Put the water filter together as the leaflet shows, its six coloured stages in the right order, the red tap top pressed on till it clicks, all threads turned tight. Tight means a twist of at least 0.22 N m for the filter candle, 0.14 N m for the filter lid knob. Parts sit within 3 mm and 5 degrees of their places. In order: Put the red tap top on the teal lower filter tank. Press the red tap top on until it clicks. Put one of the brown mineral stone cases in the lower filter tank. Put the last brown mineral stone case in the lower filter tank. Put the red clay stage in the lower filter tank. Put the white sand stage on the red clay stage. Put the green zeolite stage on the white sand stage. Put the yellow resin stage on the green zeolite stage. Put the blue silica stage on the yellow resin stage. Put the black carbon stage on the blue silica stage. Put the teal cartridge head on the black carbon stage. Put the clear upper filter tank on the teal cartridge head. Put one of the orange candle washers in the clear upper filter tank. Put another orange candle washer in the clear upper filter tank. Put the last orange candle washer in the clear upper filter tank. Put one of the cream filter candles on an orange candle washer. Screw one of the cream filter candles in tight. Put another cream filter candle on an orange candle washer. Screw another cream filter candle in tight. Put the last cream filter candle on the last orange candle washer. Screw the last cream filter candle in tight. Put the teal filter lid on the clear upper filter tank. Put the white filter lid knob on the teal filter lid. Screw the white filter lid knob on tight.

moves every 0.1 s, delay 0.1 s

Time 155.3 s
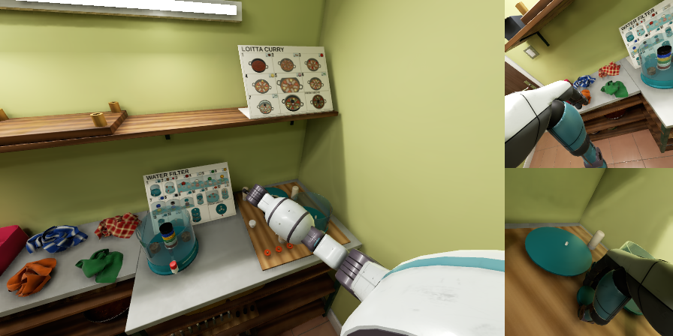C531 R529679429505600505578493562042t521521653i534583655m509584655e582634323 L356616281501600500555500417119t521513652i530370654m506370654e362596148 E467531

R496464498
R488457494500497500500t500513498
R477456490500494500500e498491511
R466458486499490500500
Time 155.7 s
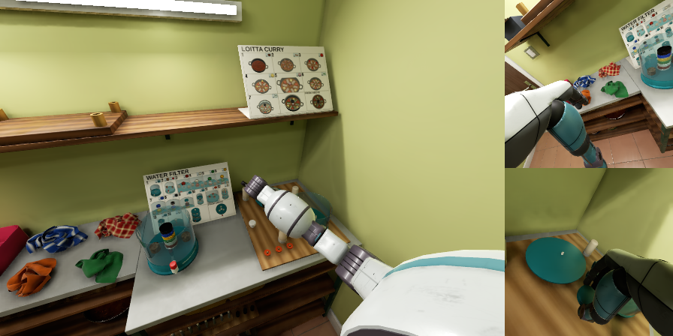C531 R525662427505600506576492565041t522522653i533583654m509584655e582631327 L356616281500600501555500417119t521513652i530370654m506370654e362596148 E467531

R457462482499486499500
R450468479500482499500
R446474477499479500500e488496508
R444480476499477501500e488496508
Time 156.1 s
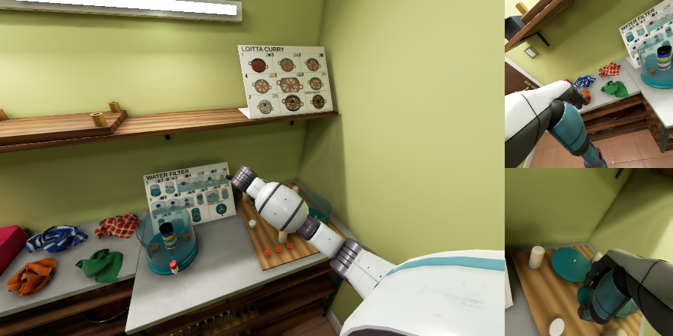C531 R506647419505600507559491580041t521522653i533583654m509584655e577629331 L356616281500600500555500417119t521513652i530370654m506370654e362596148 E467531

R444483476500475501500e487498507
R443487475499474500500e487499505
R443487476499473501500e485498506
R443487477499472501500e485497506
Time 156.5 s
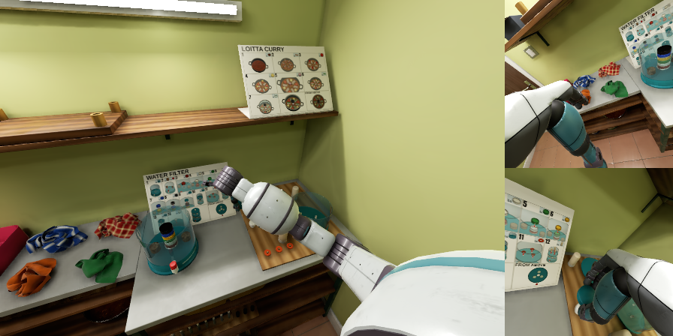C531 R481639408503600508525492596041t521522653i533583654m509584655e571628334 L356616281500600500555500417119t521513652i530370654m506370654e362596148 E467531

R444491476499472501500e484498506
R443488476500473501500e482496507
R443487476500473501500e479495508
R442488475499473501500t499512498i500495499m500492497e476495508
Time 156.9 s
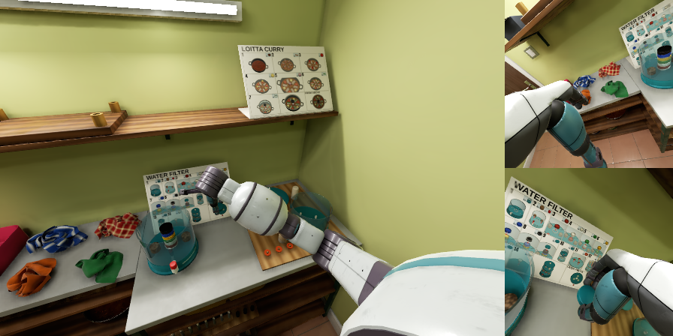C531 R456634398500600509484492598041t521522653i533583654m509584655e562626337 L356616281500600500555500417119t521513652i530370654m506370654e362596148 E467531

R441489475499474501500e472495507
R441488476499476502500e469495507
R442488476499477502500e467494506
R448491478499481501500e467494505
